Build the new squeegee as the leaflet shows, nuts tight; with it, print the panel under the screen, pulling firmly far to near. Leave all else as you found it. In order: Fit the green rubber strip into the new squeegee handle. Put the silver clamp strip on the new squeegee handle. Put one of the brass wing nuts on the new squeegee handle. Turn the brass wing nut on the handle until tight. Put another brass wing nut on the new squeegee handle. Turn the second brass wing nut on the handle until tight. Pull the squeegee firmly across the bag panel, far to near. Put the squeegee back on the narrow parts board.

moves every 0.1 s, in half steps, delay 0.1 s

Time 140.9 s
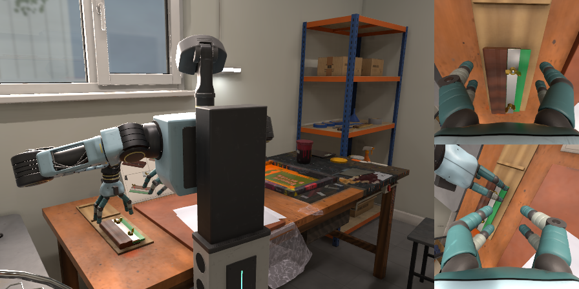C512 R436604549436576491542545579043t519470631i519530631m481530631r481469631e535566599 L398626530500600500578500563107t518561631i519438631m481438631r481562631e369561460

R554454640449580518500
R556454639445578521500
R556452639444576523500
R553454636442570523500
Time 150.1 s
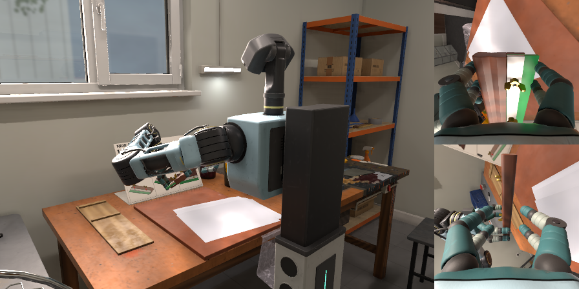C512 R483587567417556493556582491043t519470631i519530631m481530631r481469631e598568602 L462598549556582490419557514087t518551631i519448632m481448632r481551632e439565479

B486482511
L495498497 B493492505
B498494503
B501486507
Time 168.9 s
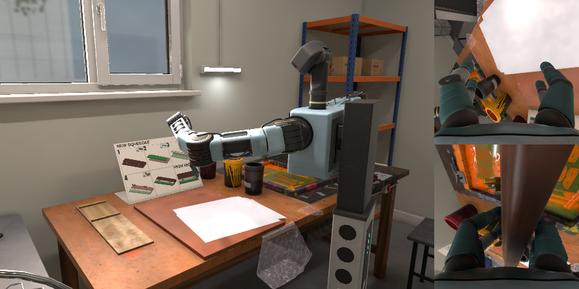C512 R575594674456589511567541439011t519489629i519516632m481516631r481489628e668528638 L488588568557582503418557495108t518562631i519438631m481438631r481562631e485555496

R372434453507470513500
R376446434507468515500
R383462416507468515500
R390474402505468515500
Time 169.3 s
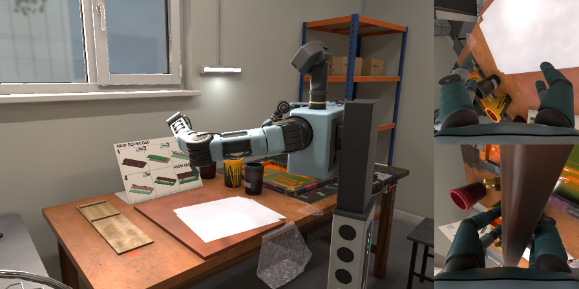C512 R551582667449585506574548454011t519489629i519516632m481516631r481489628e654542652 L488588568557582503418557495108t518562631i519438631m481438631r481562631e485555496

R393484391505468515500
R396490386505466515500e399564533
R398494384506466517500
R398500386506466517500
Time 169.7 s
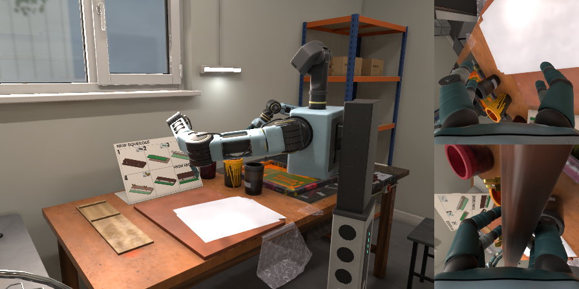C512 R533580650442581499577555469011t519489629i519516632m481516631r481489628e638553658 L488588568557582503418557495108t518562631i519438631m481438631r481562631e485555496

R398510386506468517500
R398524392506468517500
R397540398504468518500
R396554405502468518500
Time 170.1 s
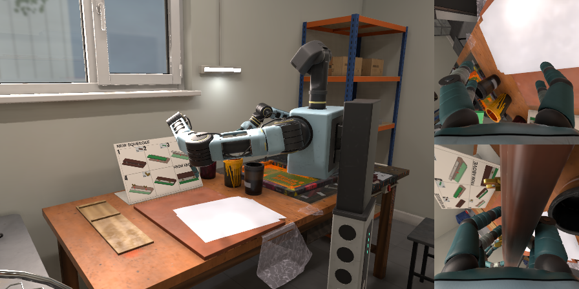C512 R516582633436576490576563486011t519489629i519516632m481516631r481489628e620563659 L488588568557582503418557495108t518562631i519438631m481438631r481562631e485555496

R398568412502470518500
R403574415502472516500
R419572404502474516500
R436560387501480514500
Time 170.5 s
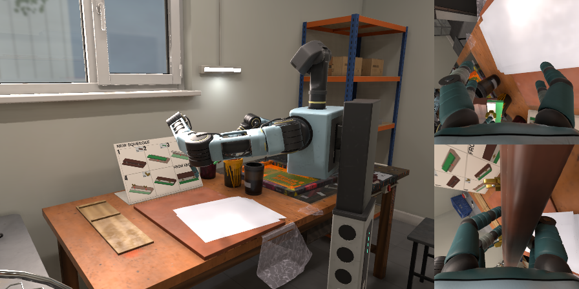C512 R501591620432571481573569497011t519489629i519516632m481516631r481489628e608570655 L488588568557582504418557495108t518562631i519438631m481438631r481562631e485555496

R462540377500486510500
R486522376i500454463r500539469e445530463
R502508393e457520471
R508502416
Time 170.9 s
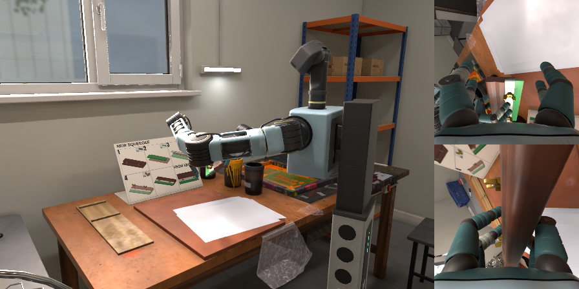C512 R492599599430567475568573504011t519489629i519516632m481516631r481489628e596578648 L488588568557582504418557495108t518562631i519438631m481438631r481562631e485555496

R507498449
R506498474
hold
R503498497
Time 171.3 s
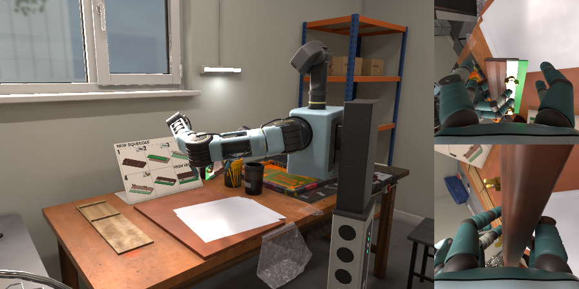C512 R492600591430567475568573504011t519489629i519516632m481516631r481489628e593580646 L488588568557582504418557495108t518562631i519438631m481438631r481562631e485555496

hold
hold
hold
hold
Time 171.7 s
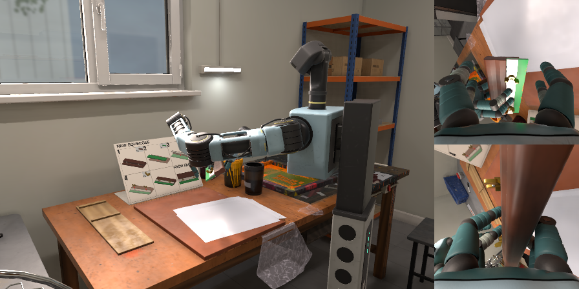C512 R492600591430567474568573504011t519489629i519516632m481516631r481489628e593580646 L488588568557582504418557495108t518562631i519438631m481438631r481562631e485555496

R504500501
hold
hold
R504498501
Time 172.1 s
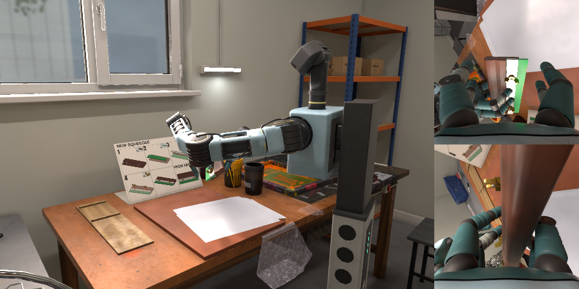C512 R492600591430567474568573504011t519489629i519516632m481516631r481489628e593580646 L488588568557582504418557495108t518562631i519438631m481438631r481562631e485555496

hold
hold
hold
hold
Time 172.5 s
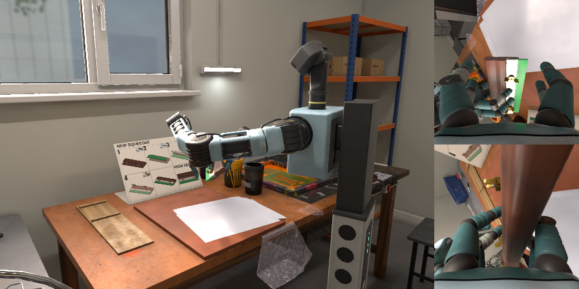C512 R492600591430567474568573504011t519489629i519516632m481516631r481489628e594580646 L488588568557582504418557495108t518562631i519438631m481438631r481562631e485555496

B500501499
B500502498
B500503497
B499504496
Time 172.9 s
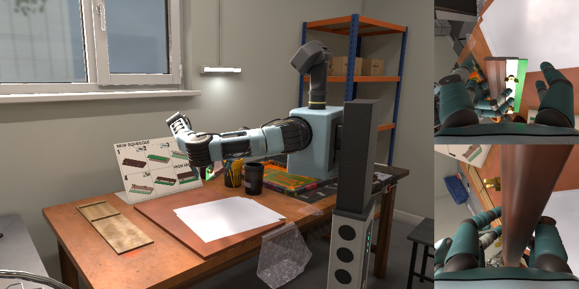C512 R492600591430567475568573504011t519489629i519516632m481516631r481489628e594580645 L488588568557582503418557495108t518562631i519438631m481438631r481562631e484555496

B499505495
B500506495
B500507494
B499507493
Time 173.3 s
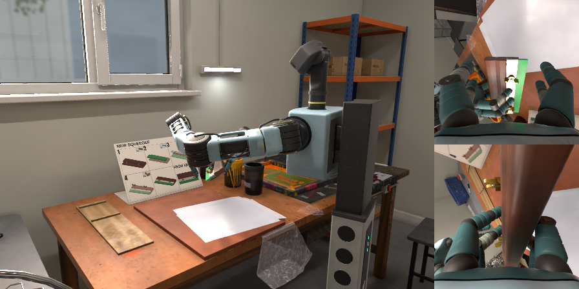C512 R492600590429567476568573503011t519489629i519516632m481516631r481489628e594580643 L487588568557582503418557496108t518562631i519438631m481438631r481562631e482555495

B499508492
B499509491
B499509491
B499510491
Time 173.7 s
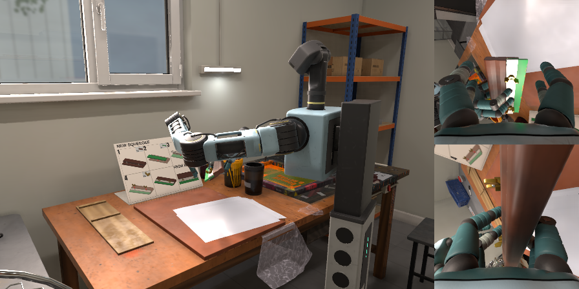C512 R492600590429567477568573501011t519489629i519516632m481516631r481489628e596580640 L486588567557582501418557498108t518562631i519438631m481438631r481562631e480555495

B499510490
Ri501454463m501457467r501539469 B499510490
B499511490
B499511490
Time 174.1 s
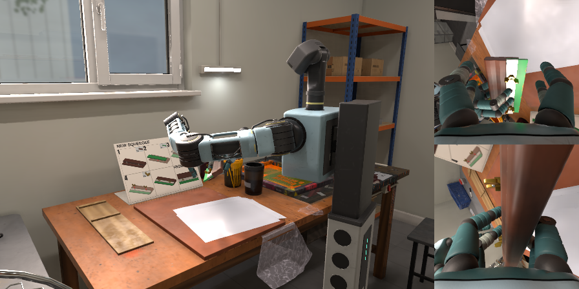C512 R491600589428567480568573499011t519489629i519516632m481516631r481489628e596580636 L485588567557582499418557501108t518562631i519438631m481438631r481562631e476555495

B499510490
B499510490
B499510490
B499510491
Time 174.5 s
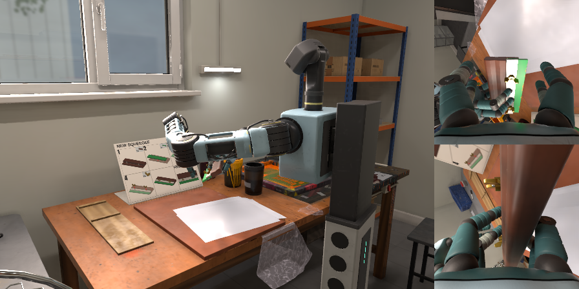C512 R491600589428567482568573497011t519489629i519516632m481516631r481489628e597580633 L484588566557582498418557503108t518562631i519438631m481438631r481562631e474555495

B499509491
B499509491
B499508492
B500507493
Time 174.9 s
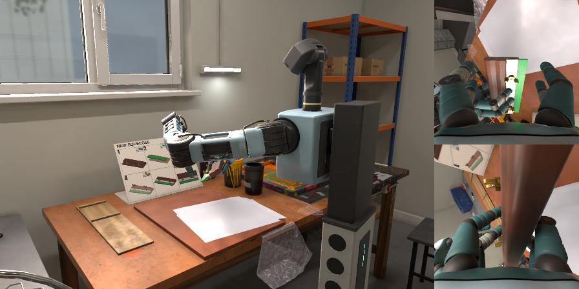C512 R490600588427567484568573495011t519489629i519516632m481516631r481489628e598580629 L483588566557582496418557506108t518562631i519438631m481438631r481562631e470555495

B500507494
B499506495
B499505495
B500504496
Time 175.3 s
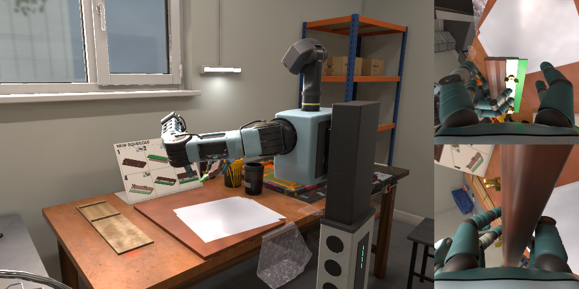C512 R490600587427567485568573494011t519489629i519516632m481516631r481489628e598580627 L482589566557582495418557507108t518562631i519438631m481438631r481562631e468555495

B500503497
hold
hold
B500501499
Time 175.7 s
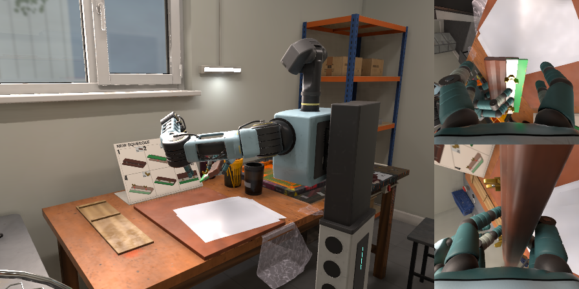C512 R490600587427567486568573494011t519489629i519516632m481516631r481489628e599580626 L482589566557582495418557508108t518562631i519438631m481438631r481562631e468555495

hold
B500502498
B499503497
B499505495
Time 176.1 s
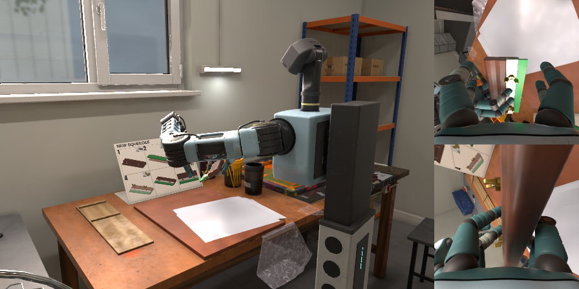C512 R490600587427567486568573493011t519489629i519516632m481516631r481489628e599580626 L482588566557582494418557508108t518562631i519438631m481438631r481562631e467555495

R503496497 B500506495
B500506494
B499507493
B499508493
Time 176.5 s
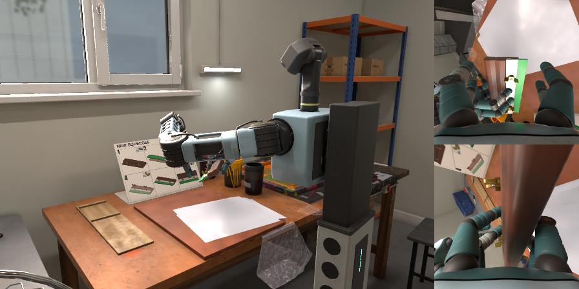C512 R490600587427567487568573492011t519489629i519516632m481516631r481489628e599580624 L481588565557582493419557509108t518562631i519438631m481438631r481562631e465555495

B499508492
B499508491
B499509491
B499510491
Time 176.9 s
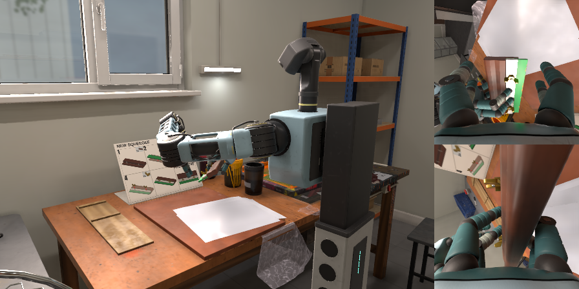C512 R489600586426567489568573491011t519489629i519516632m481516631r481489628e600580620 L480588565557582492419557511108t518562631i519438631m481438631r481562631e463555495

B499511490
B499511490
B499510490
Rt499529482i501454463m501457468r501539469 B499510490
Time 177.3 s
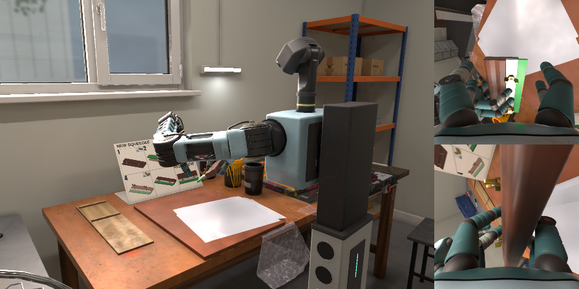C512 R489600586426567491567573488011t519489629i519516632m481516631r481489628e600580615 L479588565556582490419557514108t518562631i519438631m481438631r481562631e459555495

B499510490
B499510490
B499510490
B499510491
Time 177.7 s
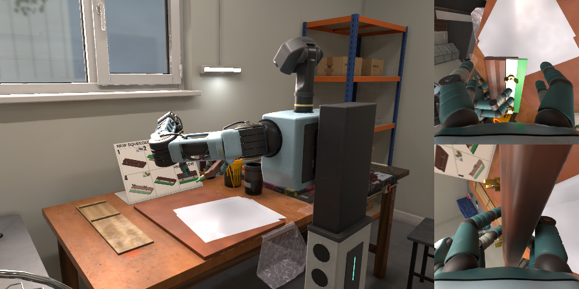C512 R488600585426567494567573486011t518489629i519516632m481516631r481489628e600580611 L478588565556582488420557516108t518562631i519438631m481438631r481562631e455555496

B499509492
B499508492
B500508492
B500507493
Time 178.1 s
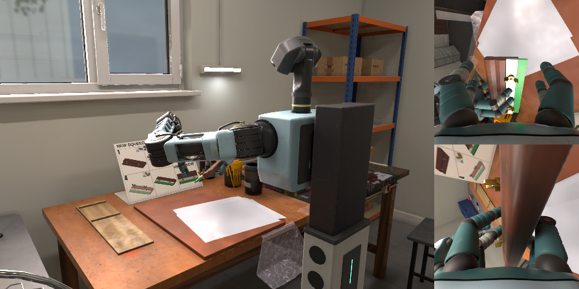C512 R488600585426567496566573485011t518489629i519516632m481516631r481489628e600580608 L476588564556582487420557519108t518562631i519438631m481438631r481562631e452555496

B499506494
B499505495
B500504496
B500503497
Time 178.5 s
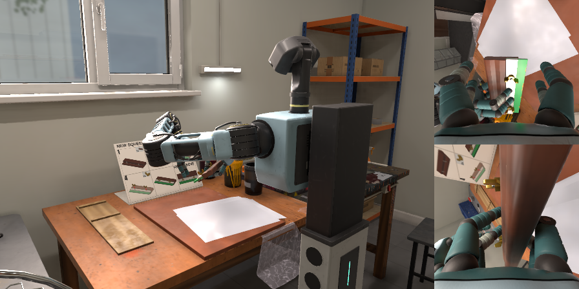C512 R487600584425567497566573483011t518489629i519516632m481516631r481489628e600580606 L476588564555582486420557520108t518562631i519438631m481438631r481562631e451555496

hold
B500501499
hold
hold
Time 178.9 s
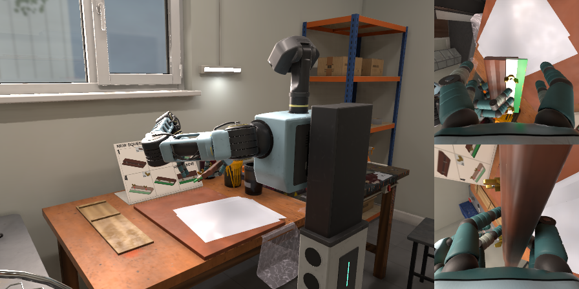C512 R487600584425567497566573483011t518489629i519516632m481516631r481489628e600580606 L476588564555582486421557520108t518562631i519438631m481438631r481562631e450555496

L504500499
L514506509498500502500
L525514519497502505500
L532522524497502507500
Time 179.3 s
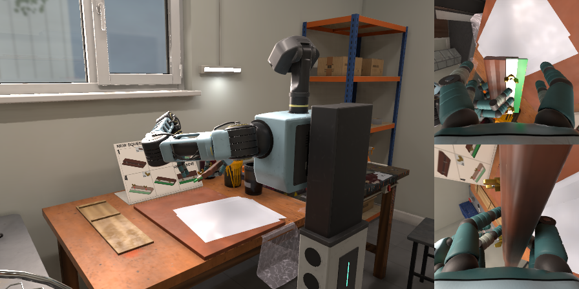C512 R487600584425567497566573483011t518489629i519516632m481516631r481489628e600580606 L476589565555582485420557520108t518562631i519438631m481438631r481562631e451555498

L534528523
L532530513499500504500
L528528504
L522528497500500502500
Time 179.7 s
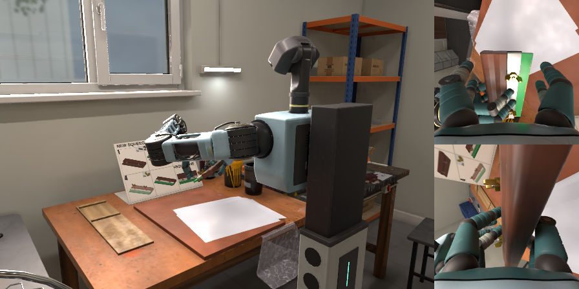C512 R487600585425567497566573483011t518489629i519516632m481516631r481489628e600580606 L481593568553583484419555520108t518562631i519438631m481438631r481562631e452556501

L520526496
L515518495
hold
hold
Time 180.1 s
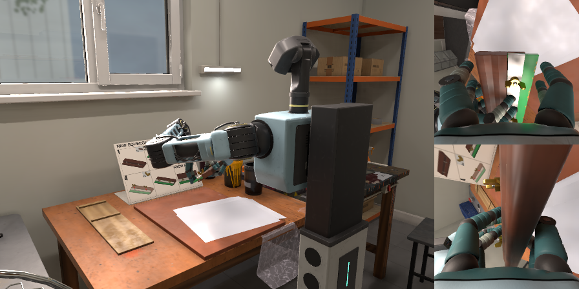C512 R487600584425567497566573483011t518489629i519516632m481516631r481489628e600580606 L484598568552584484419555520108t518562631i519438631m481438631r481562631e453558501

Lt500494500i500505500m500506500r500494500
Lt500488500i500511500m500512500r500488500
Lt500488500i500511500m500512500r500488500
Lt500497501i500505501m500505501r500495501
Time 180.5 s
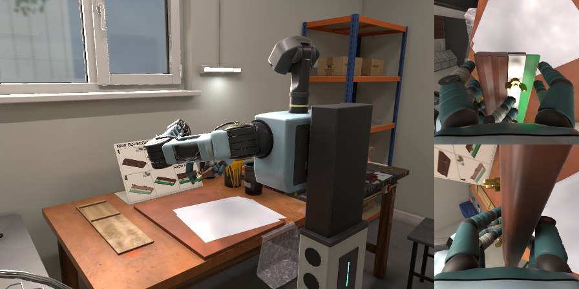C512 R487600584425567497566573483011t518489629i519516632m481516631r481489628e600580606 L484598568552584484419555520092t518554631i519445632m481445631r481554631e453558501

Lt500485502i500525502m500525502r500475502
Lt500469500i500547496m500547496r500453496
Lt500461496i500557489m500557489r500442488
hold
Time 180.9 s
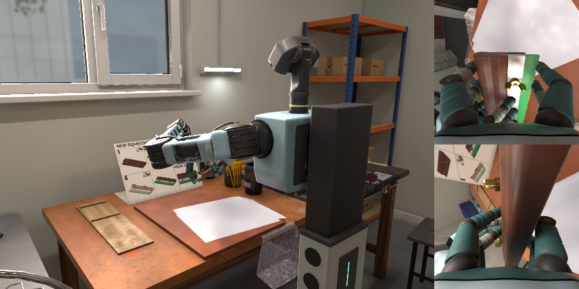C512 R487600584425567497566573483011t518489629i519516632m481516631r481489628e600580606 L484598568552584484419555520087t518552632i519448632m481449632r481552632e453558501

Lm500556488
hold
hold
hold
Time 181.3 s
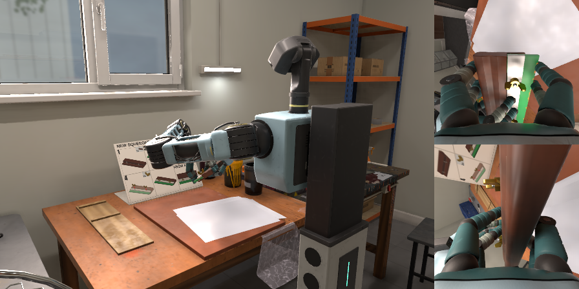C512 R487600584425567497566573483011t518489629i519516632m481516631r481489628e600580606 L484598568552584484419555520087t518551632i519448632m481449632r481551632e453558500

hold
L504500501
hold
hold
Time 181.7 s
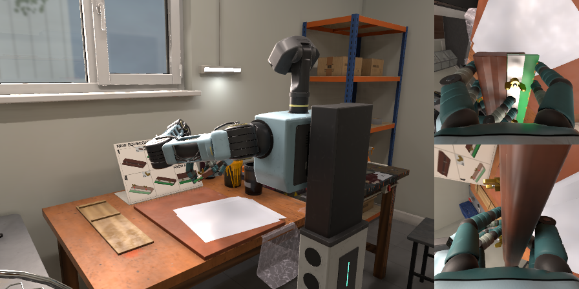C512 R487600585425567497566573483011t518489629i519516632m481516631r481490628e600580606 L484598568552584484419555520087t518551632i519448632m481449632r481551632e453558501

hold
R502498498t500523488i500462475m500465479r500532479
Rt500508497i500485494m500487495r500512495
Rt500499500i500501500m500501500r500499500
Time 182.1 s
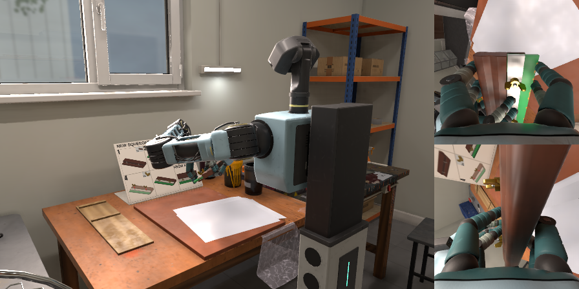C512 R487600585425567497566573483011t518489629i519517632m481517631r481489628e601580606 L484598568552584484419554520087t518551632i519448632m481449632r481552632e453558501

Rt500497500i500503500m500503500r500497500 L504498499
Rt500495500i500504499m500504499r500495500
Rt500484501i500511498m500511499r500484501
Rt500486502i500511499m500511499r500485502
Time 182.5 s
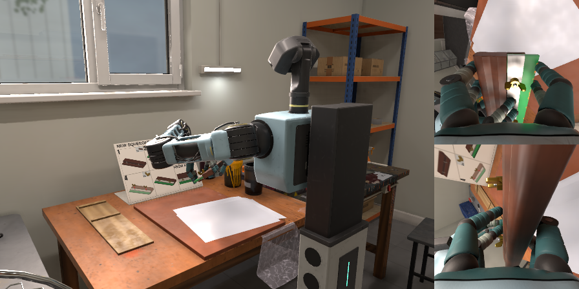C512 R487600585425567497566573483021t518485629i519522632m481522631r481485629e600580606 L484598568552584484419555520087t518551632i519448632m481449632r481551632e453559501

Ri500508499m500507500
Rt500496501i500502500m500501500
Ri500499500
R503496497r500498501
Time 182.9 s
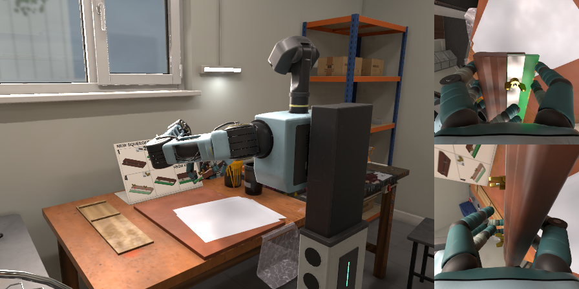C512 R487600585425567497566573483043t518472631i519531631m481530631r481472630e600580606 L484598568552584483419555520087t518551632i519448632m481449632r481551632e453559501

R518484498
R537468500i500499500
R562446500
R581434506502500498500
